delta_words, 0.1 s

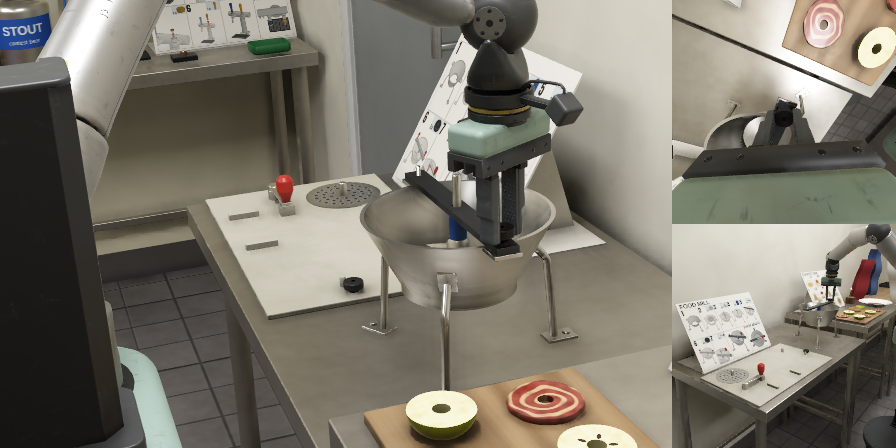R 145 439 1099, 0 100 0, -73 0 -68, 25. Base. Camera 1434, -2 36 93, 100 7 0

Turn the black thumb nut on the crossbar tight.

R right 0 cw 27 close 6 B500500500
